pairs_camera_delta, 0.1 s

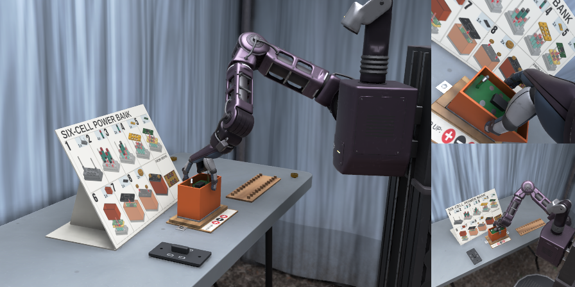R -40 108 1318, -3 97 23, -90 -13 42, 66, tips 13 1 104, 20 79 105, 6 79 105, -8 36 47, -18 35 43. Base. Camera 505, 3 -97 -23

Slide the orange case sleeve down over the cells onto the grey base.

position x=+0 y=+0 z=+0 grip=+15 thumb thumb_x=+0 thumb_y=-12 thumb_z=-1 index index_x=+0 index_y=+8 index_z=+0 middle middle_x=+0 middle_y=+10 middle_z=+0 ring ring_x=+0 ring_y=-1 ring_z=+3 little little_x=+0 little_y=-1 little_z=+2 | base forward=+0 left=+0 turn_left=+0.0
